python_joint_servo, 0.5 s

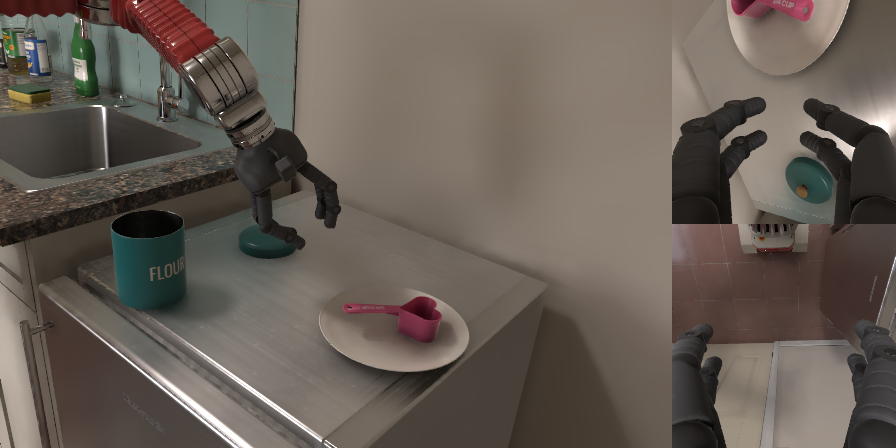R joints 114 5 -89 80 111 -96 -14, 467 64 333, 0 0 -100, 0 100 0, 126, tips 18 -74 147, 18 74 147, -18 74 147, -18 -74 147. L joints 106 81 -117 94 -120 68 -93, 497 646 116, 28 43 -86, -36 -78 -50, 34, tips 19 25 147, 18 -25 147, -18 -25 147, -18 25 146. Torso joints 474. Camera 993 91 457, -57 71 -41, 76 65 7
right.servo_j([1.987, 0.088, -1.556, 1.391, 1.936, -1.682, -0.246])
right.gripper.move(0.126)
right.move_thumb(0.018, -0.074, 0.147)
right.move_index(0.018, 0.074, 0.147)
right.move_middle(-0.018, 0.074, 0.147)
right.move_ring(-0.018, -0.074, 0.147)
left.servo_j([1.847, 1.409, -2.045, 1.648, -2.092, 1.185, -1.625])
left.gripper.move(0.034)
left.move_thumb(0.019, 0.025, 0.147)
left.move_index(0.018, -0.025, 0.147)
left.move_middle(-0.018, -0.025, 0.147)
left.move_ring(-0.018, 0.025, 0.146)
torso.move(0.474)

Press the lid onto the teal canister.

left.servo_j([1.864, 1.672, -1.949, 1.555, -1.722, 1.196, -1.798])
left.move_index(0.018, -0.024, 0.147)
left.move_middle(-0.018, -0.024, 0.147)
left.move_ring(-0.018, 0.024, 0.146)
